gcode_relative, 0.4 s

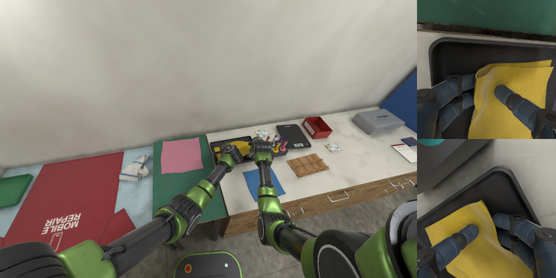R 674 -311 875, 25 4 -97, -92 33 -22, 16, tips 0 -17 145, 12 15 146, -12 16 147. L 649 -133 874, 24 3 -97, 96 14 25, 17, tips 0 18 146, 12 -17 146, -12 -16 147. Base. Camera 112 -7 1681, 65 -4 -76, -7 -100 0

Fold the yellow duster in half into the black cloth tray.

T1 G91 G1 X0.2 Y0.2 Z33.2 A0.0 B0.0 C0.0 S46.4
T1 M100 (thumb) 0.0 -17.1 0.0
T1 M100 (index) 0.0 16.5 -0.3
T1 M100 (middle) 0.0 16.4 -0.2
T2 G91 G1 X0.0 Y0.3 Z34.0 A0.0 B0.0 C0.0 S45.0
T2 M100 (thumb) 0.0 15.5 0.2
T2 M100 (index) 0.0 -16.2 -0.1
T2 M100 (middle) 0.0 -17.0 -0.4
